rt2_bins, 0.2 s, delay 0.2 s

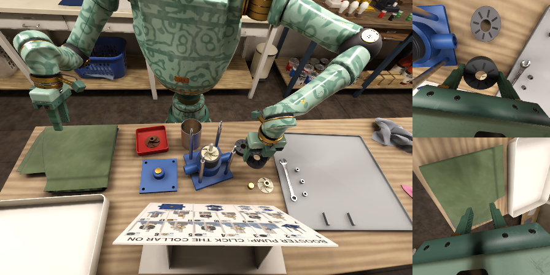R 445 -315 172, 34 -2 -94, 91 25 33, 38. L 403 321 91, 0 0 -100, -24 97 0, 71. Base. Camera 770 148 660, -59 -2 -81, -14 99 8

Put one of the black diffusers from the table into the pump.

0 128 128 128 128 128 128 167 130 115 162 128 128 133 114 128 128 128
